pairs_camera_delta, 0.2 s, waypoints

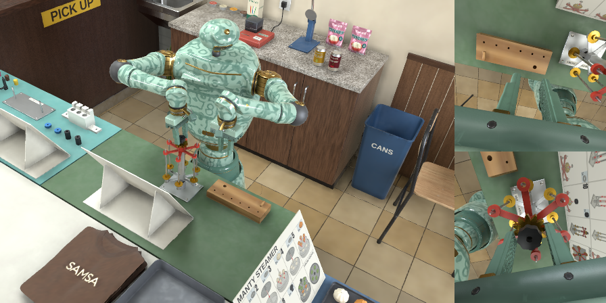R -181 -52 1757, 2 80 59, -54 51 -67, 42. L -7 -6 1682, -4 78 63, -84 -37 39, 28. Base. Camera 1356, 6 -77 -63

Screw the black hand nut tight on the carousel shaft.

R: position x=+0 y=+0 z=-1 rotation rx=+3.5 ry=-9.3 rz=-0.9 | L: position x=+0 y=+0 z=+0
